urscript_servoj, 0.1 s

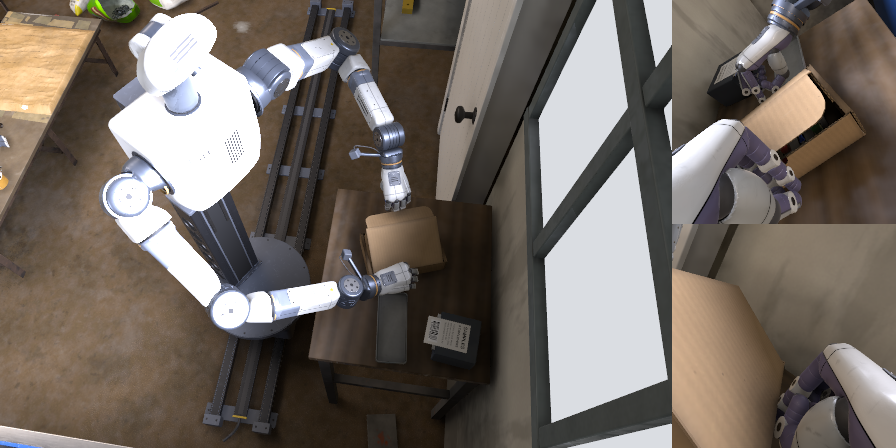R joints 48 6 -83 59 -43 4 105, 577 187 51, 17 55 -82, 53 65 54, 0, tips 21 44 80, 17 48 125, 6 43 74, -10 41 66, -22 39 60. L joints -14 64 -8 118 67 -45 -16, 413 310 96, 3 -2 -100, -77 64 -4, 0, tips 15 -38 125, 21 -51 126, 4 -45 123, -13 -51 122, -27 -53 110. Torso joints 840. Base. Camera 812 -361 1435, -32 35 -88, 77 63 -3
servoj([0.8415, 0.0960, -1.4474, 1.0225, -0.7459, 0.0765, 1.8240]) # right
rq_move(255) # right
set_thumb([0.021, 0.044, 0.080]) # right
set_index([0.017, 0.048, 0.125]) # right
set_middle([0.006, 0.043, 0.074]) # right
set_ring([-0.010, 0.041, 0.066]) # right
set_little([-0.022, 0.039, 0.060]) # right
servoj([-0.2466, 1.1100, -0.1401, 2.0546, 1.1613, -0.7865, -0.2852]) # left
rq_move(255) # left
set_thumb([0.015, -0.038, 0.125]) # left
set_index([0.021, -0.051, 0.126]) # left
set_middle([0.004, -0.045, 0.123]) # left
set_ring([-0.013, -0.051, 0.122]) # left
set_little([-0.027, -0.053, 0.110]) # left
set_torso([0.840])
set_base([0.000, 0.000, 0.0000])

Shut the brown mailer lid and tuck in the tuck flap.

servoj([0.8420, 0.0917, -1.4542, 1.0280, -0.7440, 0.0762, 1.8278]) # right
set_thumb([0.022, 0.044, 0.081]) # right
set_index([0.017, 0.047, 0.124]) # right
set_ring([-0.010, 0.040, 0.067]) # right
servoj([-0.1801, 1.0595, -0.1882, 2.0193, 1.1658, -0.7759, -0.3229]) # left
set_thumb([0.015, -0.044, 0.123]) # left
set_index([0.021, -0.048, 0.125]) # left
set_middle([0.004, -0.050, 0.125]) # left
set_base([0.000, 0.000, -0.0002])
